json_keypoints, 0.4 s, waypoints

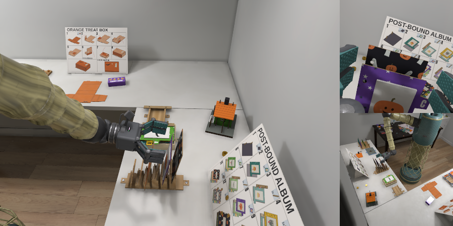R 821 -504 1085, 73 -65 -21, -66 -75 -1, 112. Base. Camera 526 -903 1603, 48 61 -63, 78 -62 -1
{"arm": {"points": [732.6, -426.1, 1110.5, 864.3, -454.3, 1085.7, 776.8, -553.2, 1084.9]}, "base": [0.0, 0.0, 0.000]}

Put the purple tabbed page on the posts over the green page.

{"arm": {"points": [752.1, -443.4, 1102.3, 883.7, -471.9, 1077.4, 796.1, -570.6, 1076.9]}}
